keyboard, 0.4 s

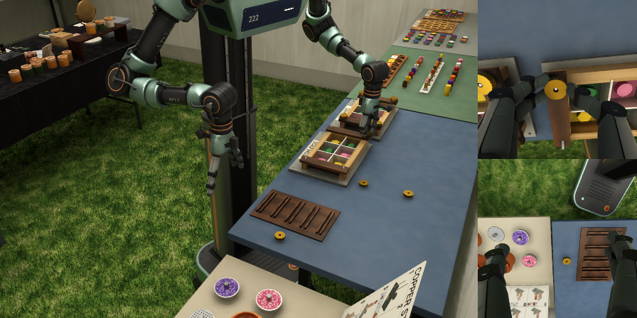R -64 689 970, 0 100 0, 48 0 88, 126, tips 0 -75 146, 12 74 147, -12 74 147. L 446 805 1391, 0 100 1, -63 0 -77, 19, tips 0 18 145, 12 -18 146, -12 -18 146. Base. Camera 881, -2 55 84, 100 4 0

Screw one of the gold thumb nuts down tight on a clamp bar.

L> a1 w2 e49 x15 thumb 0 1 0 middle 0 -1 0
